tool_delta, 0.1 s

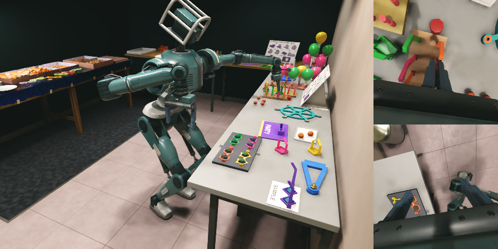R -23 430 943, 0 100 0, -90 0 43, 100. L 697 563 1845, 23 97 -10, -39 0 -92, 5. Base. Camera 1349, 0 42 91, 100 -1 0

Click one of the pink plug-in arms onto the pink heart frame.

R500500500500500500500 L500500500500500500495 B500500500
